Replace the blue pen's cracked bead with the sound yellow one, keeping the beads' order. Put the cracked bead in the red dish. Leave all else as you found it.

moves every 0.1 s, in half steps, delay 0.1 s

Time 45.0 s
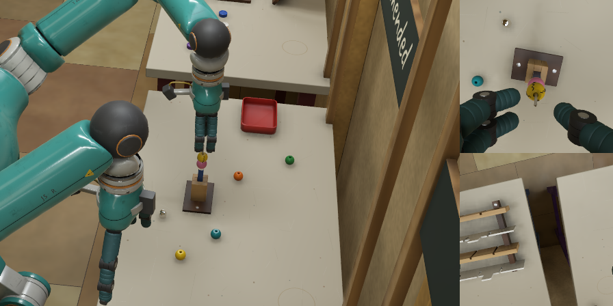C542 R481712429500600500522500598126t500425646i512574647m488574647e420689403 L509748535500600500493500600028t500524645i512478646m488478647e473695600

L500546500
L500532500
L500516500
hold
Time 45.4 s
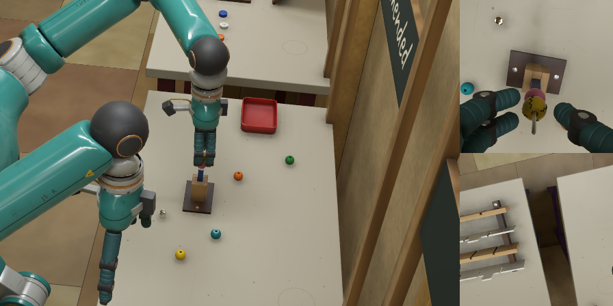C542 R481712429500600500522500598126t500425646i512574647m488574647e420689403 L509757535500600500493500600028t500524645i512478646m488478647e474698601

hold
L500500500t500497500i500504500m500505499
Lt500496500m500506499
Li500504500m500505500
Lt500496500i500505500m500504500
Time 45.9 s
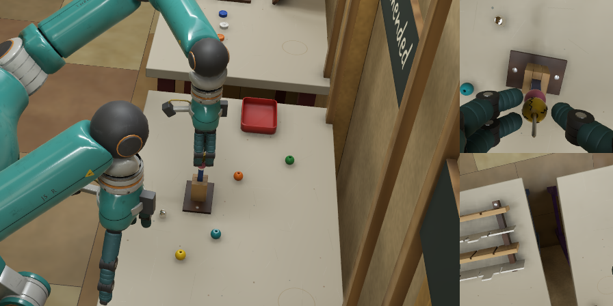C542 R481712429500600500522500598126t500425646i512574647m488574647e420689403 L509757535500600500493500600022t500521645i512481646m488482646e474698601

Lt500496500m500504500
Lt500496500i500505500m500505500
Lt500496500i500505500m500505500
Lt500501500i500505500m500499500
